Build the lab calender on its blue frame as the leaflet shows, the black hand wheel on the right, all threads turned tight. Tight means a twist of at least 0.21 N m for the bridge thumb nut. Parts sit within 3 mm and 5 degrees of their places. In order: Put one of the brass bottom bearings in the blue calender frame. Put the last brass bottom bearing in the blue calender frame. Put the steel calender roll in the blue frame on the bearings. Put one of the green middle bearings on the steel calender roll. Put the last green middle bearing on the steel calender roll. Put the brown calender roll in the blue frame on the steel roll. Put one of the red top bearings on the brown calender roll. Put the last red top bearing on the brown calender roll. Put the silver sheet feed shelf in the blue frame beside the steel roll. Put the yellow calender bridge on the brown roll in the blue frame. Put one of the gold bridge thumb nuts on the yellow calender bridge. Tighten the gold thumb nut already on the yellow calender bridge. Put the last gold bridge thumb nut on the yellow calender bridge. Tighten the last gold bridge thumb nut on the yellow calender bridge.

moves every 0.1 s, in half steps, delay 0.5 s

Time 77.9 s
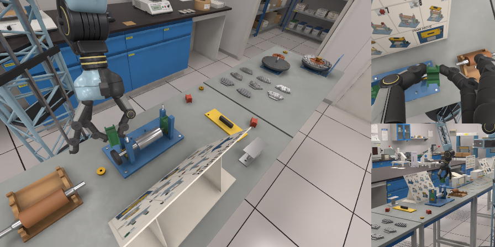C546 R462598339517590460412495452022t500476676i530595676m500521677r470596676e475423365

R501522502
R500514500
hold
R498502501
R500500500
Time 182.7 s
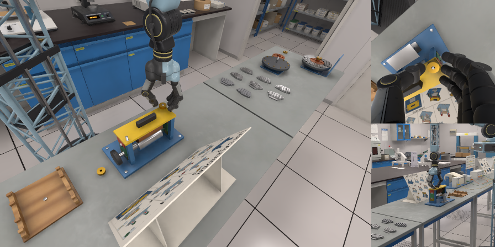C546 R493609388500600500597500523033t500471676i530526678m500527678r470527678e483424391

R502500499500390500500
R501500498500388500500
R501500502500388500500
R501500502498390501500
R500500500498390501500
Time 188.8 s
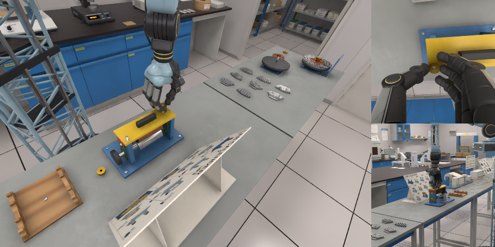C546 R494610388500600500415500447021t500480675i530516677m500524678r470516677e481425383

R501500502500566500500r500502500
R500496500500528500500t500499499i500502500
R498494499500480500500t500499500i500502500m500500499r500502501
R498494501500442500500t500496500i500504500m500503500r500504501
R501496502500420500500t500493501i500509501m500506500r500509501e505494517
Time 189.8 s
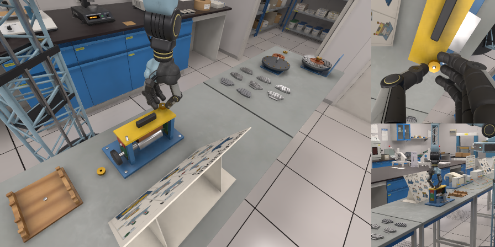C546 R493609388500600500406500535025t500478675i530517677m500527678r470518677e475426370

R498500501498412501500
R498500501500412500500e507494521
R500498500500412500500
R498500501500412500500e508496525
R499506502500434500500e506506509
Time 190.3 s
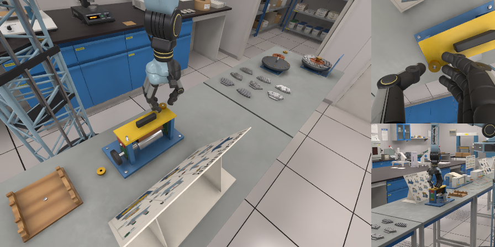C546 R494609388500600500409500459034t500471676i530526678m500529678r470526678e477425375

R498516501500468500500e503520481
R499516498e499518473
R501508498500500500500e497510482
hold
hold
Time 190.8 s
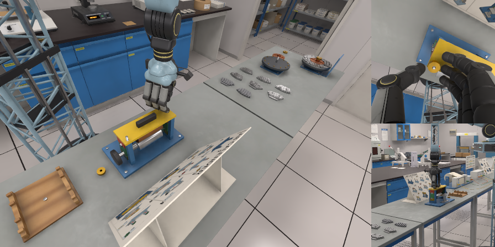C546 R493608388500600500465500406033t500471676i530527678m500527678r470527678e479424381

R498500501
R486500504t500501500
R478500510t500505499i500498500m500498500r500498500
R484498508t500509498i500496499m500496499r500496499
R495500503t500510497i500495499m500495499r500495499
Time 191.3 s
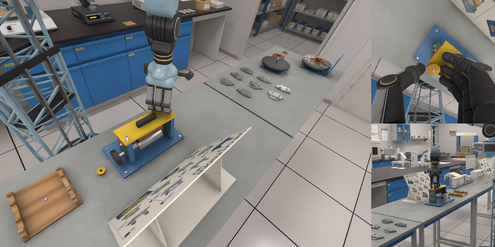C546 R493611388500600500479500402033t500471676i530526678m500527678r470526678e480427378

Rt500498501i500501501m500500501r500501501
Rt500497502i500501501m500501501r500501501
Rt500500502i500497501m500501500r500498501
Rt500506501i500493500r500493500
R500500500t500505500i500490500r500490500
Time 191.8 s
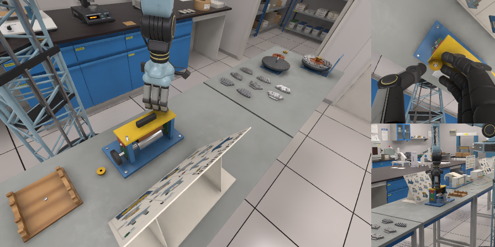C546 R490611390500600500479500402028t500475675i530525678m500526678r470525677e477428372

Rt500505500i500495500r500495500
Rt500505500i500500499r500495500
Rt500505498i500497498m500497499r500499499
Rt500513494i500491497m500492498r500494497
Rt500516492i500488496m500490497r500493496
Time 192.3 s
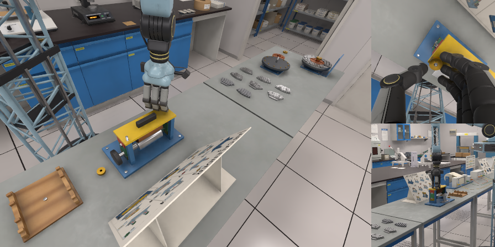C546 R490611390500600500478500402025t500478676i530521678m500526678r470522678e477428372

hold
Rt500514494i500488496m500491498r500496499
hold
hold
R500502500500514500500
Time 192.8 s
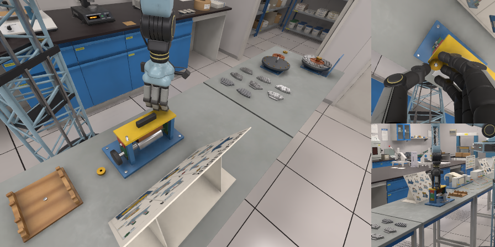C546 R490611390500600500478500402019t500484675i530518678m500526678r470514677e477428372

R502504501500530500500
R502504501500538500500t500515493m500491497
R502504501500538500500t500517492i500487496m500490497r500498500
R502504501502538499500t500520490i500486495m500489496r500497499
R502504501502538499500t500521490m500488496
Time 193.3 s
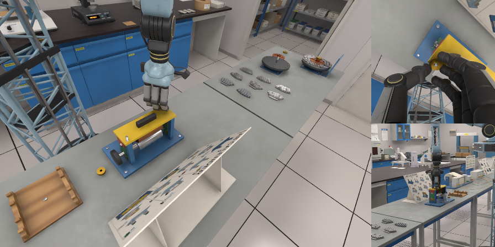C546 R490611390500600500478500402016t500485675i530517678m500524678r470507675e477428372

R502504501502540499500r500498499
R502504501500540500500
R502504501502538499500
R502504501502538501500
R502504499502540501500
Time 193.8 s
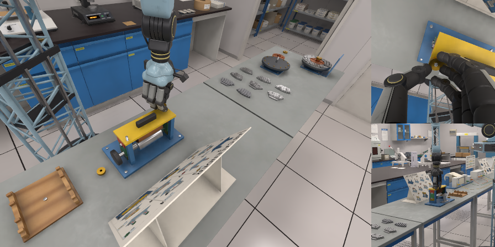C546 R491611391500600500448500415015t500485674i530516678m500523677r470505674e475430366

R502504499502540499500
R502504499502540499500
R500504500502540499500e489514474
R501504502502540499500
R501504502502540499500i500490496m500486496
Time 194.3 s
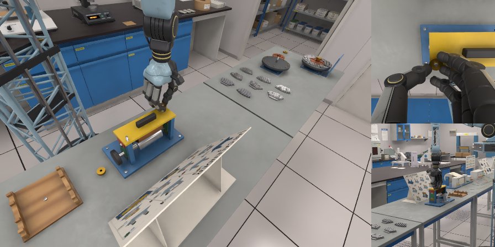C546 R492611391500600499423499436015t500485674i530516677m500523677r470504674e473432361

R501504502502538499500
R501504502502538499500
R501504502502540499500
R501504502502540499500
R499502502502540499500
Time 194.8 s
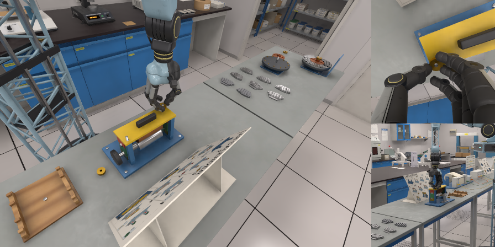C546 R493611391500600499406500466015t500486674i530513677m500524677r470504674e471433357

R499502502500538500500
R499502502500524500500i500492497
hold
R497502505502504499500
hold
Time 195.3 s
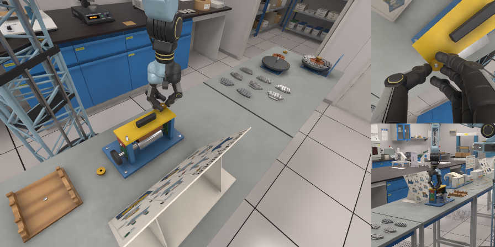C546 R494611391500600500400500498015t500486674i530512677m500525677r470504674e469435354

Rt500515493i500494498m500488497
R499502502500500500500t500505498i500498499m500496499
R500500500t500499500i500501500m500501500
R500500500500500500500r500501500
Rt500499500i500501500r500502500
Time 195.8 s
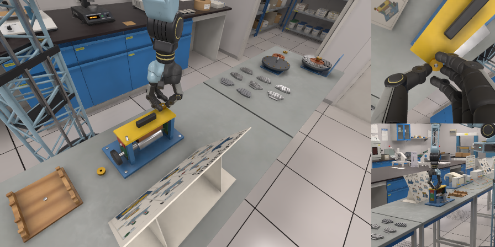C546 R495611390500600499401500512015t500486674i530512677m500525677r470504674e469436352

Ri500501500m500500499
Rt500498500i500504500m500502500r500504501
R498498501500500500500t500491500i500511501m500507500r500511502
R495490495500496500500t500486500i500516501m500510500r500517503
R491484488502488499500t500488501i500516501m500507501r500516503
R491486488502460499500t500494501i500506500m500502500r500511502
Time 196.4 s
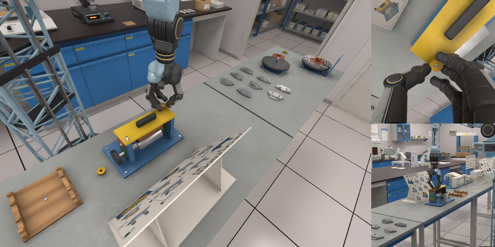C546 R495611390500600499401500511020t500483675i530513677m500527678r470505673e469436353

R495494495500432500500i500500501m500498500
R501498502500416500500i500497500m500497500r500503501
R503498503500412500500m500497500e509490518
R500498500500410500500i500499500m500497500
R498500499500410500500m500497500r500501500
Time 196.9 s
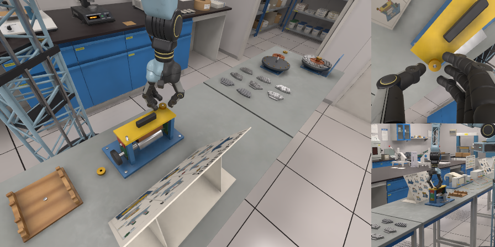C546 R494609389500600500400500505041t500471675i530529678m500536678r470522677e468434352

R498500501500410500500m500497500
R499500504498410501500m500497500
R499500502498412501500m500497500
R500506500500436500500m500497500
R499516498500470500500
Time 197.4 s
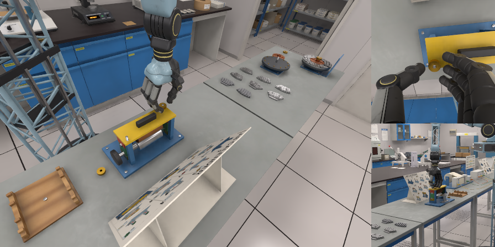C546 R493609389500600500424500435038t500470676i530527678m500532678r470526678e469431356

R499516498
R500508500
hold
hold
R489500505m500501500
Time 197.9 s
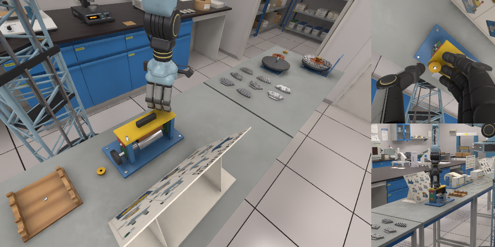C546 R493610389500600500482500402034t500470676i530527678m500528678r470527678e472429363

R479498507502500499500t500502500i500499500m500499500
R483498506t500510497i500495499m500495499r500496499
Rt500519493i500490497m500490497r500491497
Rt500524490i500487496m500487496r500487496
Rt500518493
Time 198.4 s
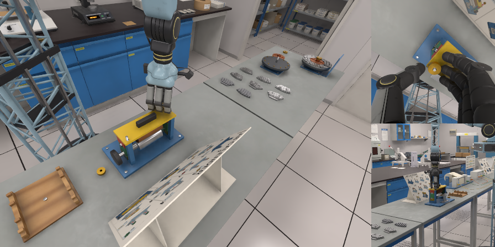C546 R493611389500600500483500402033t500470676i530527678m500527678r470527678e473431363

Rt500513495i500491498m500486496r500492498
Rt500511496i500490498m500484496r500495500
R500500500t500506499i500492498m500486497r500499501
Rt500505499i500493498
Rt500509497i500492497m500485495r500499500
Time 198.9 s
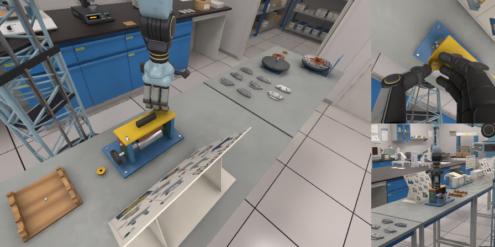C546 R490611390500600500483500402015t500486670i530519676m500524677r470517675e472431361

Rt500512495i500491497m500484495r500498499
R501502502500502500500t500513494i500490496r500497499
R501506502500516500500t500514494i500488496m500482494r500496499
R501508504500530500500m500481494
R501508504500538500500t500513495
R503508503500538500500
R503508503500540500500
R505508503500540500500
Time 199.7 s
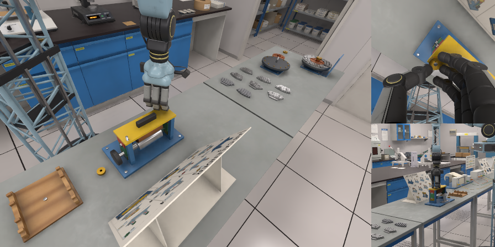C546 R490610390500600501482501402013t500487671i530518677m500524678r470510674e472430361

R507508502501540502500
R506508500501540502500t500511495m500486495
R504510501500540500500e494520479
R504510501500542500500e492522475
R504510501500542500500e492520475
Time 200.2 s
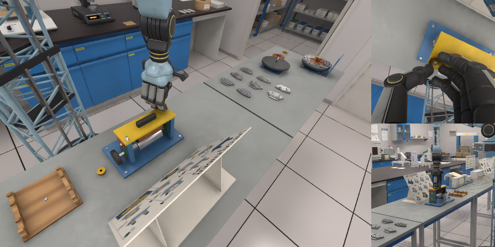C546 R490611391501600500454501411008t500489671i530518677m500521678r470507673e470433356

R506510500501540502500
R504510501501532502500
R504510499500524500500
R502510499500518500500
R500500500500494500500
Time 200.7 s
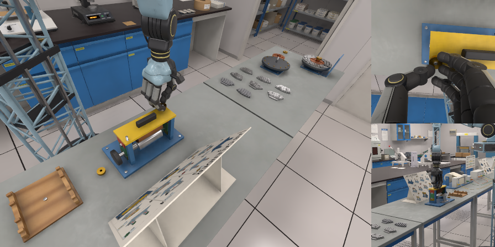C546 R491610391501600500427501432006t500492669i530517677m500522678r470507673e468434352

R500500500501490502500
Rt500511496i500489497m500484495r500499500
hold
hold
R500500500500500500500t500512495i500487496m500482494r500498500
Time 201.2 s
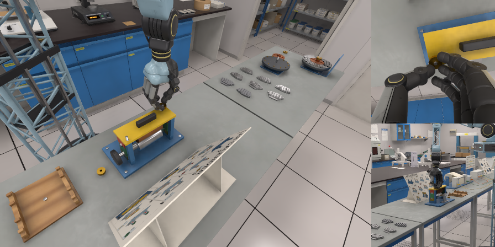C546 R492610391501600501414501449006t500492669i530517676m500522678r470507673e466436349

hold
hold
Rt500514494i500486495m500482494r500498500
R500500500500500500500
hold
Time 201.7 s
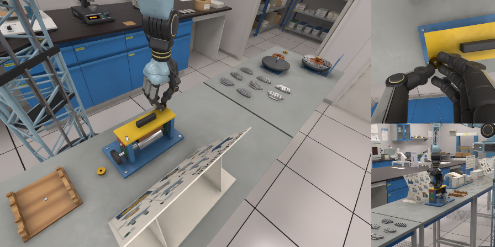C546 R492610391501600501416501445006t500492670i530516677m500521679r470507673e466435350

Rt500515493i500485495m500481493r500498500
hold
Rt500512494i500489496m500485495
R502504501t500504498i500496499m500495499r500501500
R502504501499502502500t500499500i500501500m500501500
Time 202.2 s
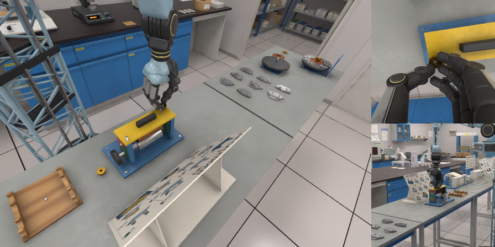C546 R492609391501600502416502445005t500492672i530516678m500521679r470504673e466435350

Rr500502500
R501506502498500501500t500498500i500501499m500500499r500502500
Rm500500499r500502500
Rt500495501i500502499m500502499r500504500
Rt500487503i500507500m500505499r500511502
Rt500478505i500512500m500508499r500517504
